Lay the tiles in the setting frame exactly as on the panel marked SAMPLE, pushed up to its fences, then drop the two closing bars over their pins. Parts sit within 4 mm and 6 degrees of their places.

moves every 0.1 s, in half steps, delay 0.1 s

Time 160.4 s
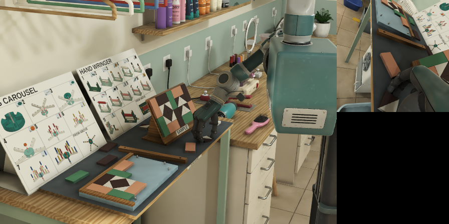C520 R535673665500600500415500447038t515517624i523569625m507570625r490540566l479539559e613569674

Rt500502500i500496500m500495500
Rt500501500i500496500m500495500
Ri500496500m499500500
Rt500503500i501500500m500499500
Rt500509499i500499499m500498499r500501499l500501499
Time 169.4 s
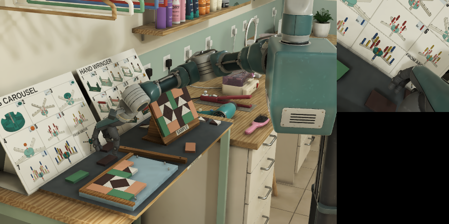C520 R449667618499600501413499550047t515516625i524578625m506578625r490541566l478539559e533602660

R504532499
R504524499
R501516497
R501508497
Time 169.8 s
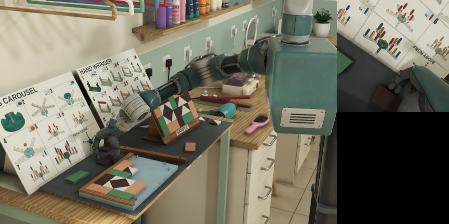C520 R449673618499600500414499551047t515515624i524578625m506578625r490541566l478539559e533606658

hold
hold
Rt500503500i500497500m500498500
Rt500505500i500495500m500495500
Ri500495500
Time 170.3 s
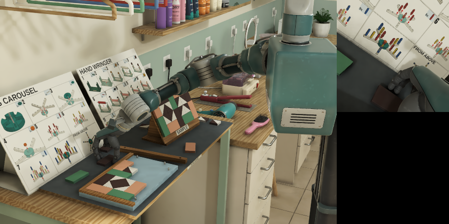C520 R449673618499600500414500551046t514515624i524576625m506577625r490541566l478539559e533606658

Ri500495500m500496500
Rt501505500i500495500m500496500
Ri500494500m500496500
Rt501501500i500494500m500496500
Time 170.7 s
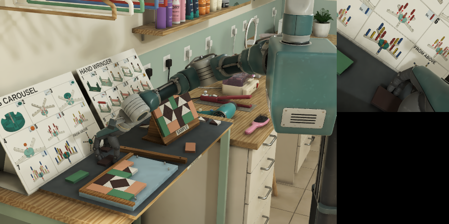C520 R449673618500600500414500551040t514516625i524570626m506572625r490541566l478539559e533606658

Ri500494500m500496501
Ri500494500m500496501
Ri500494500m500495500
Ri500499500m500494500
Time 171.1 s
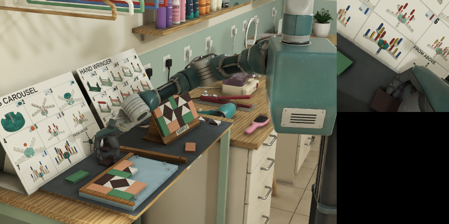C520 R448673618499600500414499551036t514515625i524565626m506567626r490541566l478539559e533606658

Ri500500499m500494499
Ri500497499m500499500
Rt501508499i499494498m500498498
Rt501513499i499492499m499495498r500500497l501501498
Rt501516498i499492498m499493497
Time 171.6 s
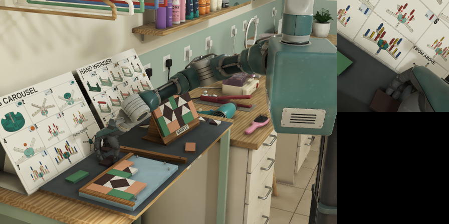C520 R448673618499600500414499551033t515515624i524563625m507564626r490541566l478539559e533606658

Rr500500497l501501497
Rt501516498i499492498r500500497l501500497
Rm500494498
Rr500500497l500500498
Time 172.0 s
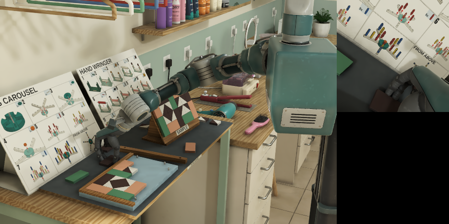C520 R449673618499600500414500551031t514516625i524562626m506563625r490541562l479540556e533606658

hold
R504504499r500500497l500500498
R504488499e499488504
R505468496503498501500r500501497l500501498
R512446487503486501500
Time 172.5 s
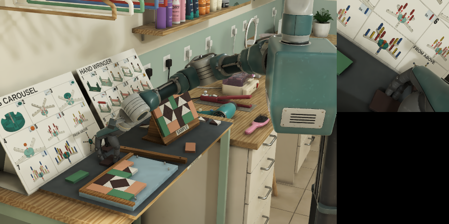C520 R449672618500600500414500551031t514516625i524562626m506563625r490540558l479540553e533606658

R521440477501474502500
R526452473500466500500
R530472470500462500500t502516497i498492497r499501499l500501499
R529488468500460500500
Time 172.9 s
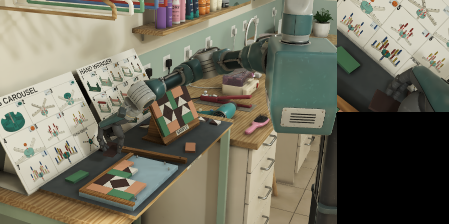C520 R453662614499600501406499534031t514516625i524562626m506563625r490541557l478541552e536601662

R529496468500460500500
R529498468500460500500e516486515
R530498466500460500500
R529498468500460500500
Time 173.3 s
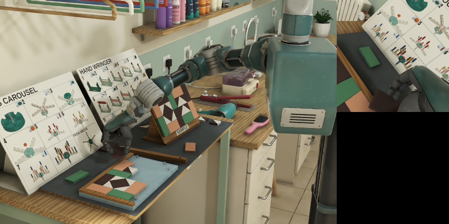C520 R458661608498600500400498506031t515516624i524562626m506563625r490542556l478542551e540599665

R531500467500460500500
R529498468500460500500
R529498468500460500500
R529498468500462500500
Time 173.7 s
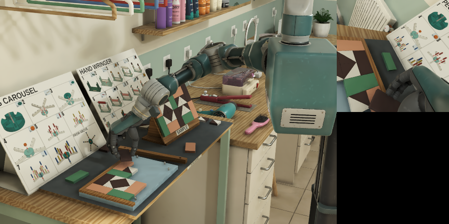C520 R464661601499600500403499477031t515516624i524562626m506563625r490542556l478542551e542597668

R529500468500462500500
R531500467500460500500
R531500467500460500500
R529498468500460500500e499486503
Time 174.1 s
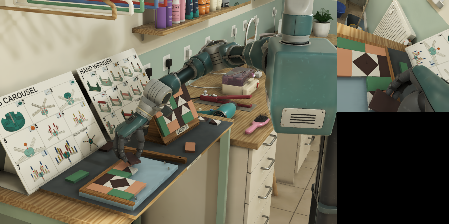C520 R469661595498600500413499451031t515516624i524562626m506563625r490542556l478542551e544595669

R529498468499460498500e494482500
R529498468499460498500
R529500468500462500500
R529500468500462500500
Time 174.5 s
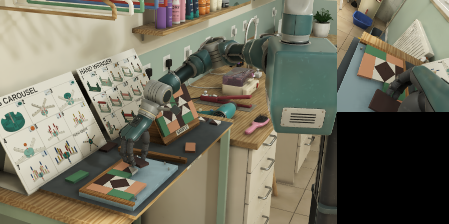C520 R475661589499600499430499429031t515516624i524562626m506563625r490542556l478542551e542592669

R529500468500462500500
R526508471500464500500
R525516474500468500500
R515514484500480500500t500516497i499491497m500495498r500501500
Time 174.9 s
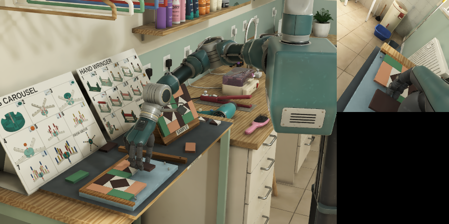C520 R480662583499600499451499413031t515516624i524562626m506563625r490542556l478542551e540592667

hold
hold
hold
R501512491500508500500
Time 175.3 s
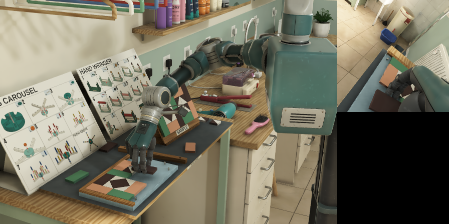C520 R481663582499600499456499410031t513516624i524562625m506563625r490543556l478542551e539593667

R499524485500514500500
R500528487t503516498
R500522494500504500500
R501514497
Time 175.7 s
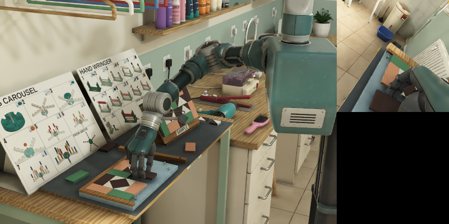C520 R481668580499600499450499413031t514516624i524562625m506563625r490543556l478542551e538595665

hold
R500502500
R496500501t502512498i499493498m500496498
R499500503t500504500i500498500m500498500
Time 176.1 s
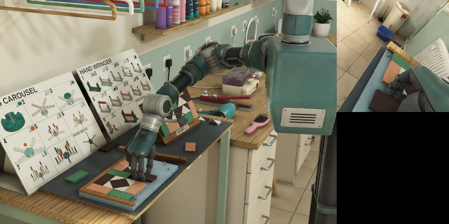C520 R480669581499600499450498413031t515516624i524562626m506563625r490543556l478542551e538596665

R503500501t499499500i500501500m500501500
R505500502t499499500i500501500m500501500
R505500502t500498500i500502500m500502500
R505500502t500498500i500502500m500502500
